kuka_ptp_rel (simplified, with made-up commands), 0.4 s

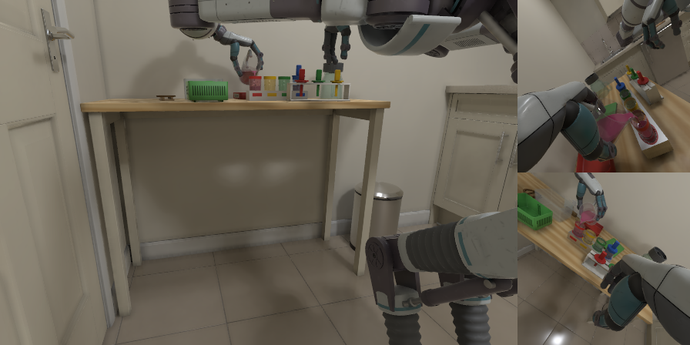R joints 125 12 -67 126 71 -115 94, 513 142 994, -12 -2 -99, 98 16 -12, 52, tips 22 22 153, 30 95 155, 6 94 155. L joints -49 120 93 69 142 -79 -74, 819 398 968, 6 -30 -95, -16 94 -31, 70, tips 22 -12 154, 30 -104 155, 5 -101 155. Torso joints 265. Camera -477 578 887, 95 -16 -28, -17 -99 0

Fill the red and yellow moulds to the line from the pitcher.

R: PTP_REL {A1 0.06, A2 -0.08, A3 0.02, A4 0.07, A5 0.05, A6 -0.09, A7 0.13}
R: GRIP(52.3)
L: PTP_REL {A1 -0.01, A2 1.54, A3 -0.75, A4 -2.74, A5 0.90, A6 -2.56, A7 1.63}
L: GRIP(55.2)
